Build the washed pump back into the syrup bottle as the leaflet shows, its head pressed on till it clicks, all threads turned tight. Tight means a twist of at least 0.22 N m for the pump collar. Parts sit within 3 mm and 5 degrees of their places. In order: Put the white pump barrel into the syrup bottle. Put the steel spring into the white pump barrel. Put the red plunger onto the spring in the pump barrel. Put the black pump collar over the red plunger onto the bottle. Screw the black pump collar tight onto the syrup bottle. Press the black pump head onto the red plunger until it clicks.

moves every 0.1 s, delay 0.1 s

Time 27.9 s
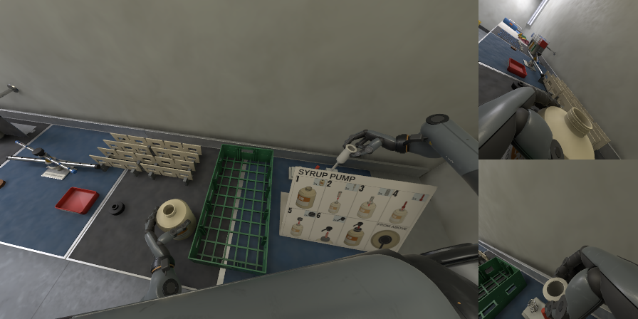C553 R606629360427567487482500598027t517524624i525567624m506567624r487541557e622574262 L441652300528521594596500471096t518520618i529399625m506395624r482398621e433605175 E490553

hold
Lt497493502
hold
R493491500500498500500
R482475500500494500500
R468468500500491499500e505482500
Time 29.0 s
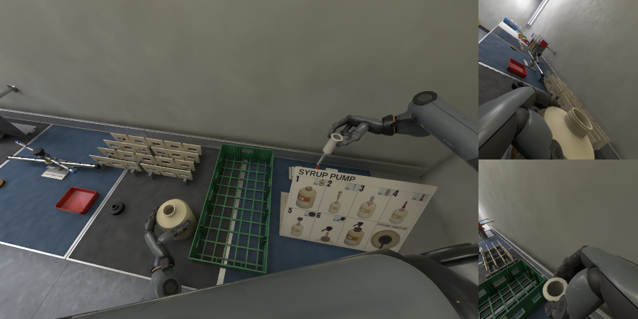C553 R583614359432568474464500593027t517524624i525567624m506567624r487542557e624565262 L441652300528521594596500471096t517520618i528400625m506396624r482398621e433605175 E490553

R447486497500491500500e497497513
R447487495500490500500e497496513
R447488492501490499500 Li500510502m500512501r500506501
R447489490501491499500
R448490488500491500500
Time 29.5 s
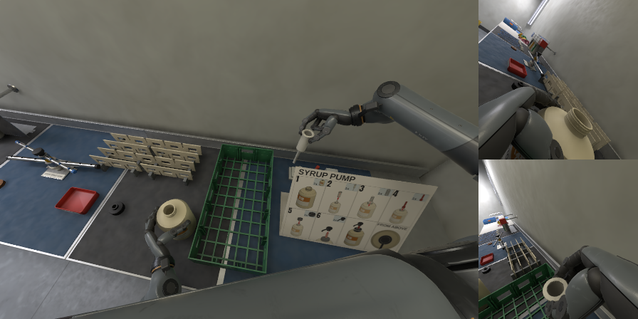C553 R555607356438569462448500585027t517524624i525567624m506567624r487542557e622564269 L441652300528521594596500471096t517520618i528400625m506396624r482398621e433605175 E490553

R448491486500491500500
R448492484501490500500
R449493483501491500500e490505519
R449493483500491499500 Li500509502m500511501r500506501
R449493482500491499500
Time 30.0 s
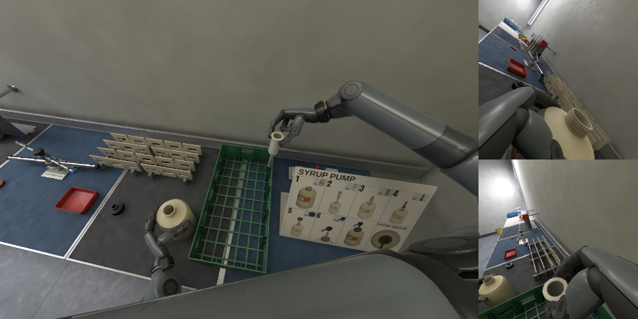C553 R527603347446570453434500575027t517524624i525567624m506567624r487542557e618568277 L441652300528521594596500471096t517521618i528400625m506396624r483398621e433605175 E490553

R448493482500490500500
R449494482501490500500
R449494482501491500500 Li500509502r500505501
R449494480500491500500i500494499r500501500 Li500509502r500505501
R449495478500491500500e473507527 Li500509502r500505501
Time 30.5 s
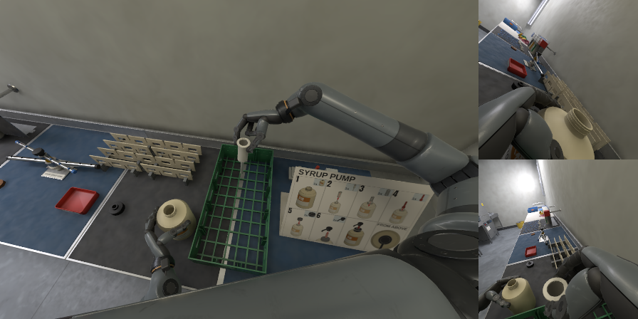C553 R500599337457571444421501562027t517524624i525567624m506567624r487542557e608574290 L441652300528521594596500471096t517521618i528400625m506396625r483398621e433605175 E490553

R451496478501491499500 Li500509502r500505501
R451496476501491499500 Li500509502r500505501
R452497474500491500500 Li500509502r500505501
R452498473500491500500 Li500509502r500505501
R453499472501491500500 Li501509502r499505501
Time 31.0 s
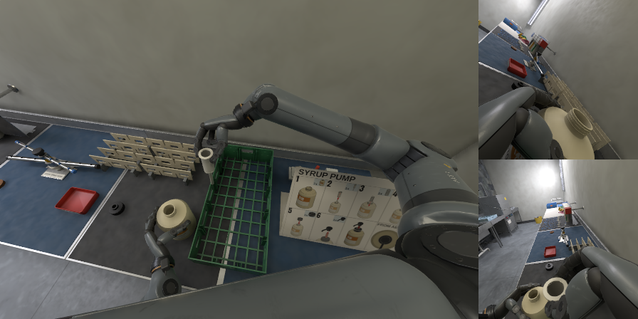C553 R474597324468571438412502547027t517524624i525567625m506567624r486543557e591578304 L441652300528521594596500471096t517521618i528400625m506396625r482398621e433605175 E490553

R453499471501490500500 Li501509502r499505501
R453500470500490500500 Li501509502r499505501
R456504472500493500500 Li501509502r499505501
R461510474501496500500 Li501509502r499505501
R472510481501498500500 Li501509502r499505501
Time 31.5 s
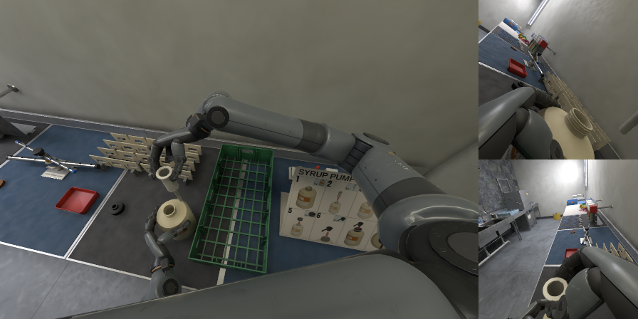C553 R450598308480572433405503531027t517524624i525567625m506567624r486543557e570581312 L441652300528521594596500471096t517521618i528400625m506396625r482398621e433605175 E490553

R488505491 Li501509502r499505501
Li501509502r499505501
Li501510502r499505501
Li501510502r499505501
Li501509502r499505501
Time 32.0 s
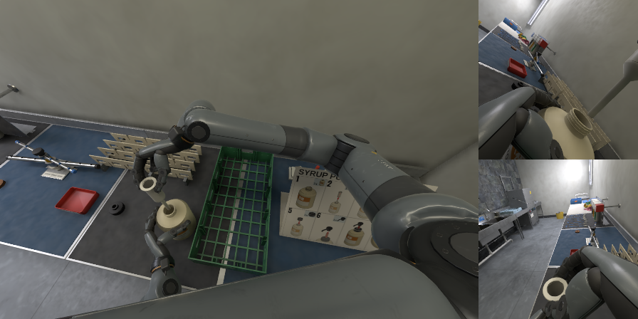C553 R443600303482572434404502529027t517524624i525567625m506567624r486543557e563582313 L441652300528521594596500471096t517521618i528400625m506396625r482398621e433605175 E490553

R499502500 Li501509502r499505501
R497511500e499501499 Li501509502r499505501
R496521500500500501500e498505497 Li501509502r499505501
R497526500 Li501509502r499505501
R499528500 Li501509502r499505501
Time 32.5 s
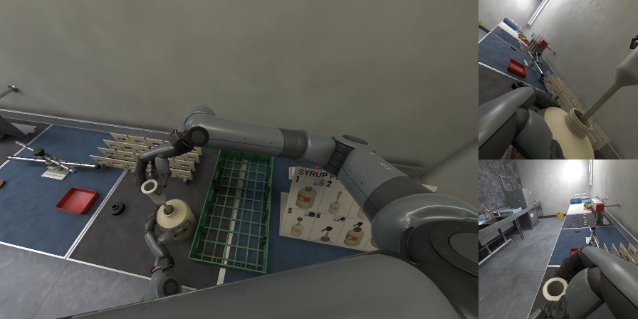C553 R442605303481572434404502529027t517524624i525567625m506567624r486543557e563583312 L441653300528521594596500471096t517521618i528400625m506396625r482398621e433605175 E490553

R500527500 Li501510502r499505501
R501528500 Li501510502r499505501
R501527500501500500500 Li501509502r499505501
R500527500 Li501509502r499505501
R500527499 Li501509502r499505501
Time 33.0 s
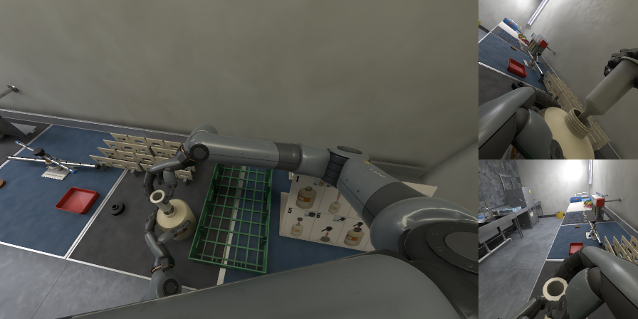C553 R442620303481572434404501529027t517524624i525567625m506567624r486543557e563589309 L441653300528521594596500471096t517521618i528400625m506396625r482398621e433605175 E490553

R500527500 Li501509502r499505501
R500528500 Li501509502r499505501
R500526500 Li501509502r499505501
R500516500 Li501510502r499505501
Li501510502r499505501
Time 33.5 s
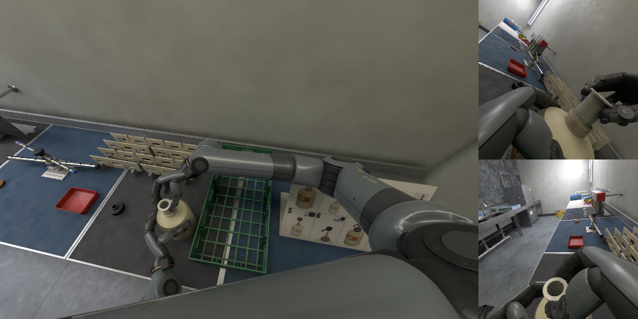C553 R442635303481573434404501529027t517524624i525567625m506567624r486543557e561594305 L441653300528521594596500471096t517521618i528400625m506396625r482398621e433605175 E490553

Li501509502r499505501
Li501509502r499505501
Rt500511497i500495499m500495498 Li501509502r499505501
Rt500504500i500498500m500498500 Li501509502r499505501
Rt500499500i500501500m500501500 Li501509502r499505501
Ri500501500m500501500 Li501509502r499505501
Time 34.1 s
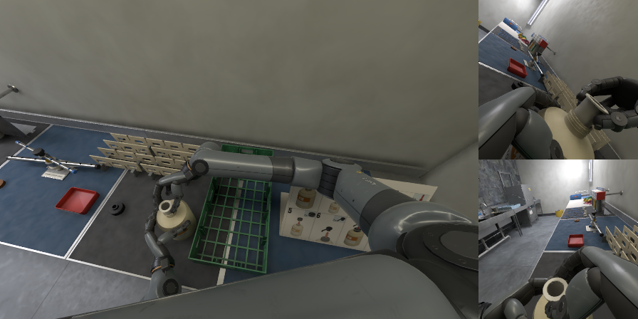C553 R442636303481573434404501529028t516523623i525567625m506567624r486543557e561595305 L441653300528521594596500471096t517521618i528400625m506396625r482398621e433605175 E490553

Rt501499500i500502500m500502500 Li501510502r499505501
Rt501498500i500503500m500503500 Li501510502r499505501
Rt500495500i501507500m500506500r500499502 Li501509502r499505501
Rt500490500i501511500m500511500r500499505 Li501509502r499505501
Rt500490500i501512500m500512500r500497506 Li501509502r499505501
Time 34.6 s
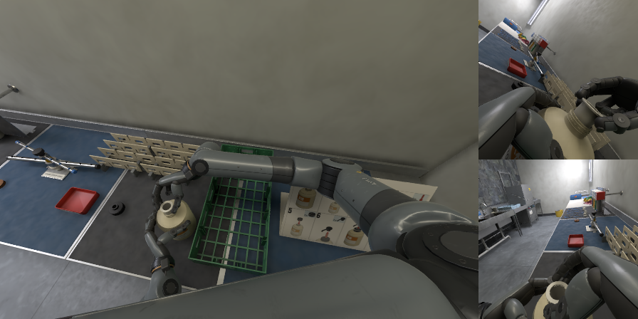C553 R442636303481573434404501529038t517518624i526573625m506573625r487542558e561595305 L441653300528521594596500471096t517521618i528400625m506396625r482398621e433605175 E490553

Rt500493500r500498506 Li501509502r499505501
Rt500497500r500499505 Li501509502r499505501
Li501509502r499505501
R501498502r500500502 Li501510502r499505501
R507484510 Li501510502r499505501
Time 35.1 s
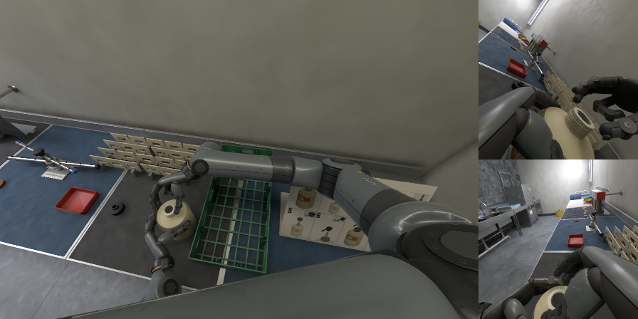C553 R442636303481573434404501529057t517510624i527583625m506583625r487540566e561595305 L441653300528521594596500471096t517521618i528400625m506396625r482398621e433605175 E490553

R516470521r500500501 Li501509502r499505501
R528475531501502499500 Li501509502r499505501
R537489534502503499500e528487503 Li501509502r499505501
R542499536502504498500 Li501509502r499505501
R543503535503504498500 Li501509502r499505501
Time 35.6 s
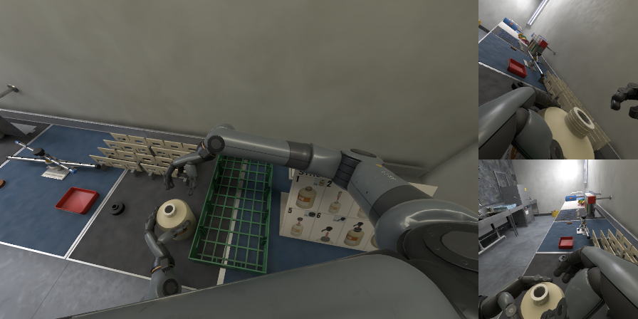C553 R454626317479574436405501533057t517510624i527583625m506583625r487540567e570589307 L441652300528521594596500471096t517521618i528400625m506396625r482398621e433605175 E490553

R544506533503504498500 Li501509502r499505501
R545507530503504498500 Li501509502r499505501
R547508528503504498500 Li501509502r499505501
R548508526503504498500 Li501509502r499505501
R549509523503505498500e528490488 Li501510502r499505501
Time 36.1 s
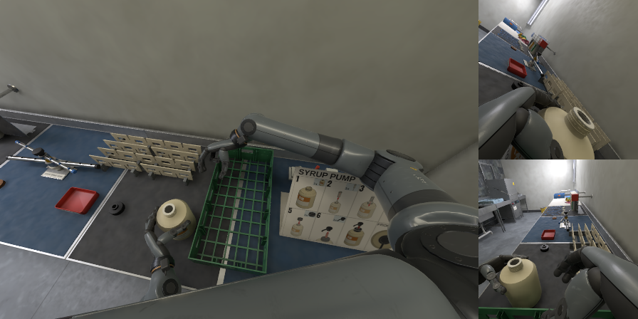C553 R479630334477579443408502540057t517510624i527583625m506583625r487540567e585585304 L441652300528521594596500471096t517521618i528400625m506396625r482398621e433605175 E490553

R550509521504505498500 Li501510502r499505501
R551509518504504498500 Li501509502r499505501
R552509517503504498500 Li501509502r499505501
R552509516503504498500 Li501509502r499505501
R551509516503504498500 Li501509502r499505501
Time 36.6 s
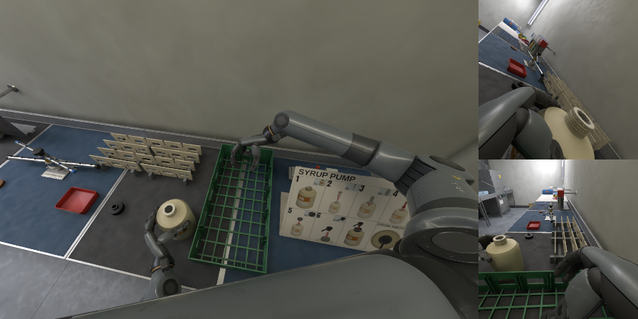C553 R506635345475583450412502548057t517510624i527583625m506583625r487540567e599581296 L441652300528521594596500471096t517521618i528400625m506396625r482398621e433605175 E490553

R552509517503504498500 Li501509502r499505501
R552509518503505498500e515490488 Li501509502r499505501
R552508517503505498500e513490490 Li501509502r499505501
R552507517503504498500e510492491 Li501510502r499505501
R551506518504504498500 Li501509502r499505501
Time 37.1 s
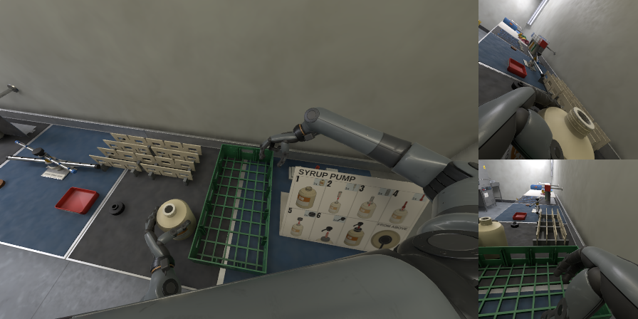C553 R534639355473586458417502556057t517510624i527583625m506583625r487540567e608576288 L441652300528521594596500471096t517521618i528400625m506396625r482398621e433605175 E490553

R551506518504504498500 Li501509502r499505501
R552505518503504498500 Li501509502r499505501
R552506518503505498500 Li501509502r499505501
R550511518503504498500 Li501509502r499505501
R545519516502503498500 Li501509502r499505501
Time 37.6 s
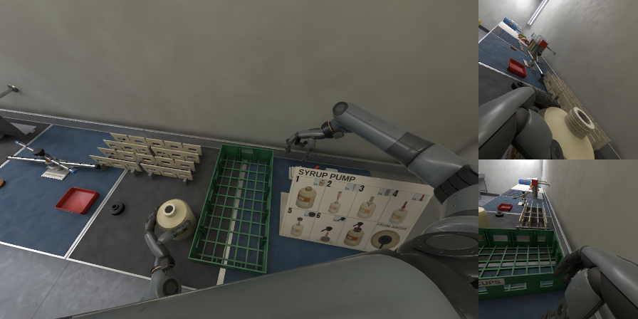C553 R561643365473590466422500562057t517510624i527583625m506583625r487540567e611575285 L441653300528521594596500471096t517521618i528400625m506396625r482398621e433605175 E490553

R531532511e486512512 Li501509502r499505501
R515541505 Li501509502r499505501
R505529502 Li501509502r499505501
Li501509502r499505501
R499500500 Li501509502r499505501
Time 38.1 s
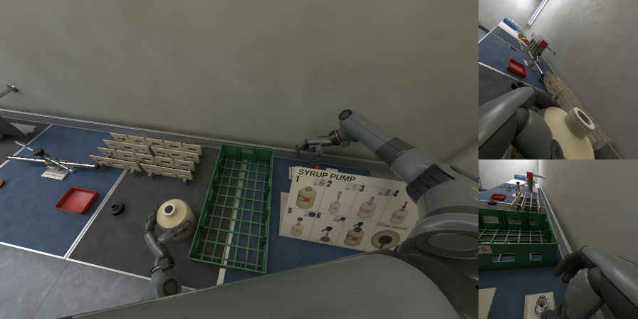C553 R573658369473590467423500564057t517510624i527583625m506583625r487540567e604581290 L441652300528521594596500471096t517521618i528400625m506396625r482398621e433605174 E490553

Li501509502r499505501
R499502499t500502500i500498500m500497500 Li501509502r499505501
R497513497t500505500i500496500m500495500 Li501510502r499505501
R494524493i500496500m500495500 Li501510502r499505501
R492529491t500504500i500495500m500495500 Li501509502r499505501
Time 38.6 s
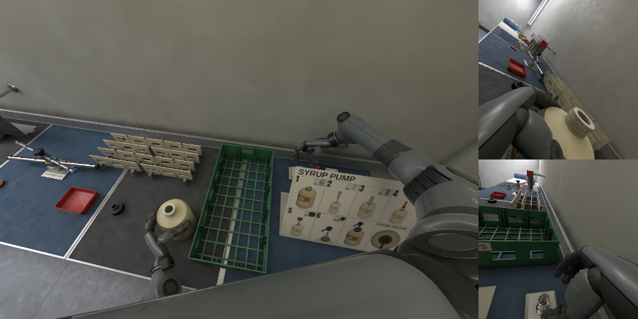C553 R572661368473590467423500564051t517513624i527581625m506580625r487540567e603582290 L441652300528521594596500471096t517521618i528400625m506396625r483398621e433605175 E490553

R493528492t500504500i500495500m500496500 Li501509502r499505501
R495518495t500500499i500499500m500499500 Li501509502r499505501
Rt500505499i500498499m500498499r500500499 Li501509502r499505501
Rt500501500i500499500m500499500r500501500 Li501509502r499505501
Rt500503500i500497500m500498500r500500499 Li501509502r499505501
R500500500t500501500i500499500r500500501 Li501509502r499505501
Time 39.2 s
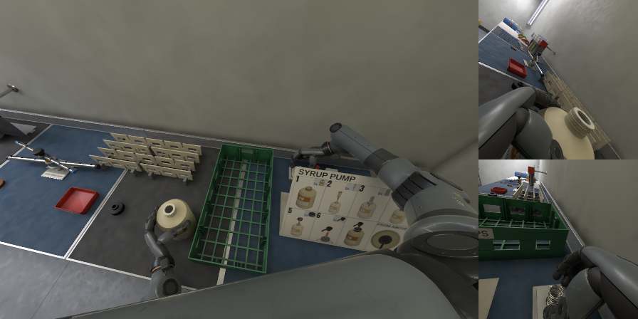C553 R569670366473591467423500564041t517518623i526576625m506575624r487541566e600587290 L441652300528521594596500471096t517521618i528400625m506396625r483398621e433605175 E490553

Rt500506500i499494500m500493500 Li501509502r499505501
Rt500511500i499489500m500488500 Li501509502r499505501
Rt500511500i499488500m500488500 Li501509502r499505501
Rt500510500i499488500m500489500 Li501509502r499505501
Rt500509500i499494500m500495500 Li501509502r499505501
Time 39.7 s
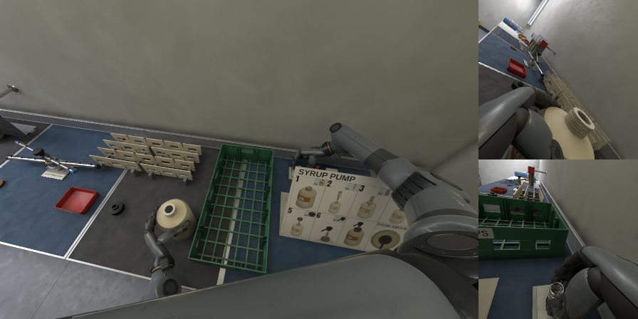C553 R570671366473591467423500564019t517528623i525564625m506563625r487540567e600587290 L441652300528521594596500471096t517521618i528400625m506396625r483398621e433605175 E490553

Rt500501499i500499499m500500499r500500499 Li501509502r499505501
Rt501505498i500499498m500499498r500500497 Li501509502r499505501
R500499500t501507497i500497498m500497498 Li501509502r499505501
R500492500t501508498i500495499m500495499r500500497 Li501509502r499505501
R500484500r500500497 Li501509502r499505501
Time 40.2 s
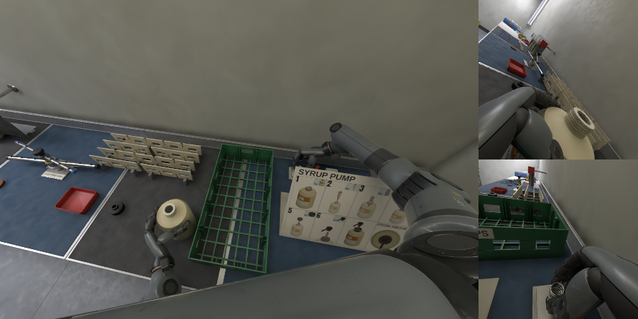C553 R570670366473591467423500564018t517529623i525563624m506562624r487540564e600587290 L441652300528521594596500471096t517521618i528400625m506396625r483398621e433605175 E490553

R500480500r500500497 Li501509502r499505501
R500481500r500500497 Li501509502r499505501
R500488500r500500497 Li501509502r499505501
Li501509502r499505501
Rr500501497 Li501509502r499505501
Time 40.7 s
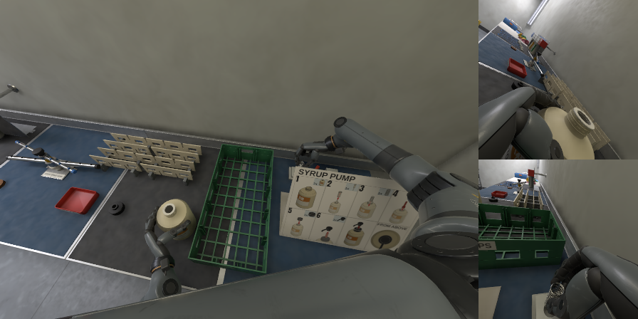C553 R570662366473591467423500564017t517528623i525562625m506561625r487540560e605584287 L441652300528521594596500471096t517521618i528400625m506396625r483398621e433605175 E490553

Li501509502r499505501
R499496500 Li501509502r499505501
R494479498500499500500r500501499e511486496 Li501509502r499505501
R487461494500497500500 Li501509502r499505501
R480453490500496500500 Li501509502r499505501
R473453487500497500500 Li501509502r499505501
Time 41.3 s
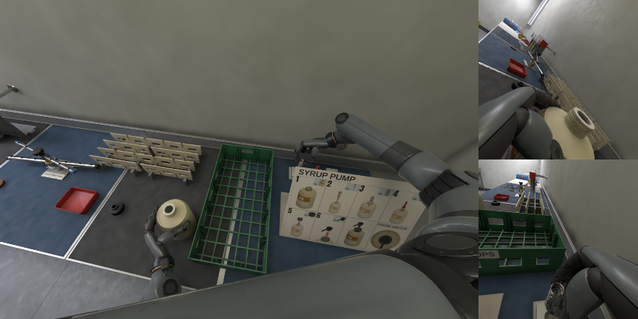C553 R567654364474591467422500562017t517528623i525562625m506561625r487542557e609579285 L441652300528521594596500471096t517521618i528400625m506396625r482398621e433605175 E490553

R470456486500497500500 Li501509502r499505501
R469457486500496501500 Li501509502r499505501
R469458486500496501500e508478497 Li501509502r499505501
R469457486499496501500e506477499 Li501509502r499505501
R468459486499496500500 Li501509502r499505501
